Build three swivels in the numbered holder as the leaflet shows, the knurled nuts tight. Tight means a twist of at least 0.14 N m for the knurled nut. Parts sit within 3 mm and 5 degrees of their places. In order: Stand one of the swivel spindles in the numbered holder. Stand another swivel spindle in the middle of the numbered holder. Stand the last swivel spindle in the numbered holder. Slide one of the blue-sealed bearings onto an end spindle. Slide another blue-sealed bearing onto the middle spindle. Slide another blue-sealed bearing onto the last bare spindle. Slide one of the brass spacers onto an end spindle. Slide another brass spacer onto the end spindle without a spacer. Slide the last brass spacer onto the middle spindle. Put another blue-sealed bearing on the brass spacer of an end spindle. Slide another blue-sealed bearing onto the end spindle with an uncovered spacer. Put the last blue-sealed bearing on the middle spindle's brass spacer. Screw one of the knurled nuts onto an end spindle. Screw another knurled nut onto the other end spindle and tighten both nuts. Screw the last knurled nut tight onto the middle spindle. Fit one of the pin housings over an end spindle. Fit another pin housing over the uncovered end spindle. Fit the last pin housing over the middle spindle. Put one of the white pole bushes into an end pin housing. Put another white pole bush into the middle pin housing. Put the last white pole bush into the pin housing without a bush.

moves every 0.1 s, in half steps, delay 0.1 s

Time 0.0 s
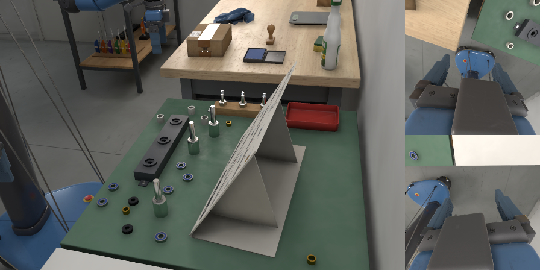C532 R390617391500600500490500400094e356569462 L453617578500600500490500401094e379577603

hold
B501498499
B505494498
B510489497
B515483495
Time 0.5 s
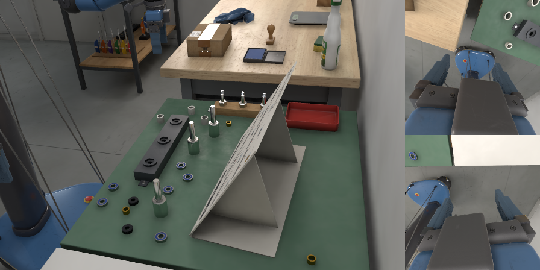C532 R390616389500600500490500401094e357569461 L454617576500600500490500401094e380577602

B520477492
B524473491
B527469490
B530465489
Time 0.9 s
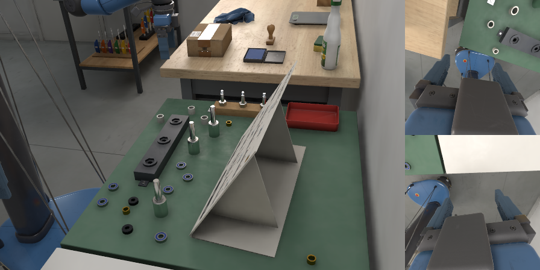C532 R395617376500600500487500401094e362569450 L463617561500600500487500401094e388577590

B532462488
B534461487
B535460486
B535459486
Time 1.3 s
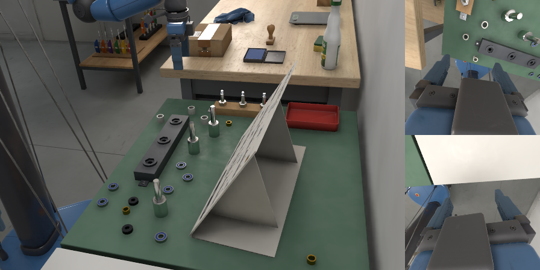C532 R399617358500600500484500401094e370569431 L473617541500600500484500401094e401577570

B534459487
B533461488
B532464488
B529467488
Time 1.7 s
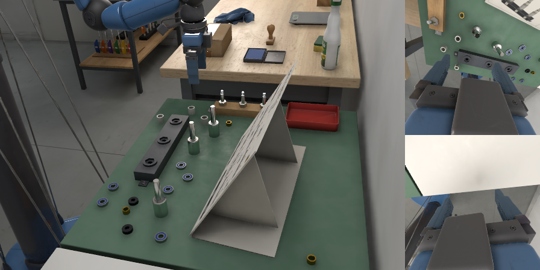C532 R405617335500600500480500402094e378569410 L486617515500600500480500402094e415577547

B526470490
B522474492
B518479493
B513485495
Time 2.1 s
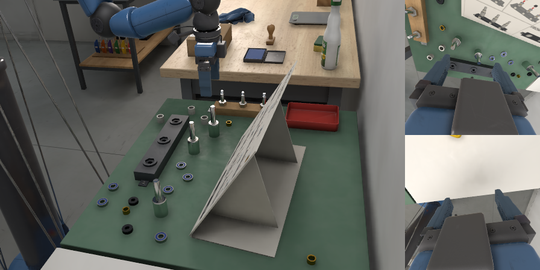C532 R408617317500600500477500403094e383569393 L494617495500600500477500403094e425577530

B508491497
B504496499
hold
hold
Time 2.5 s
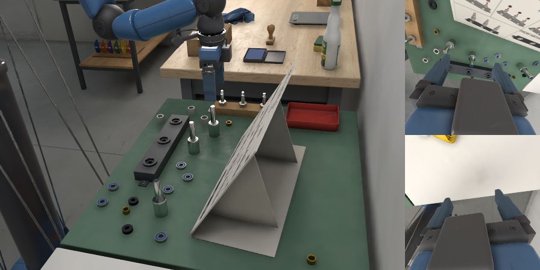C532 R409618311500600500476500403094e385569388 L497617488500600500476500403094e428577524

hold
hold
hold
hold
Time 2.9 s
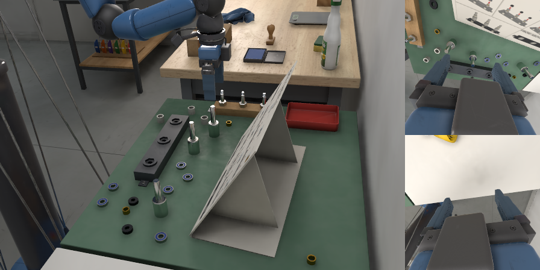C532 R408617312500600500476500403094e385569388 L497617489500600500476500403094e428577524

hold
hold
E501500
E517502
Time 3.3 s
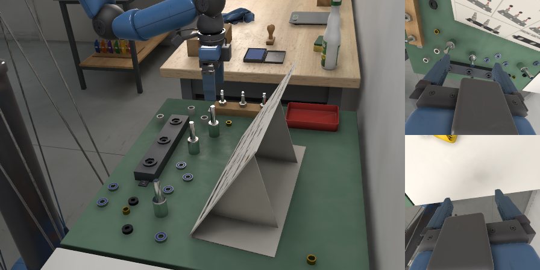C532 R408617312500600500476500403094e385569388 L497617489500600500476500403094e428577524

E545505
E577508
E598510
E601510
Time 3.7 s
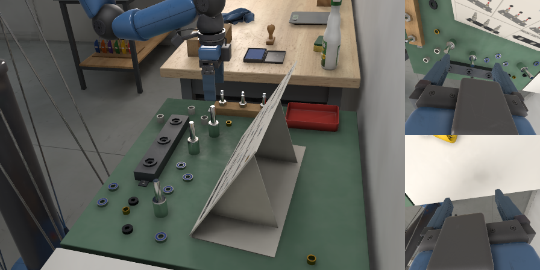C532 R408617312500600500476500403094e385569388 L497617489500600500476500403094e428577524

E582509
hold
hold
R500500500
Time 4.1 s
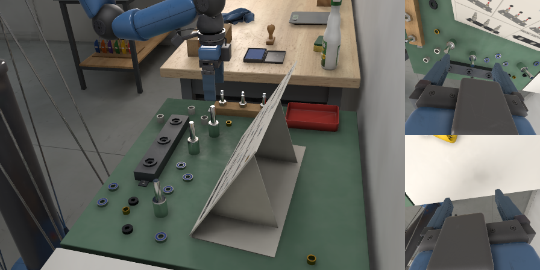C532 R408617312500600500476500403094e385569388 L497617489500600500476500403094e428577524

hold
hold
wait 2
R505496518500498500460 L509494514500500500460
R510494539500498500460 L525492531500500500460
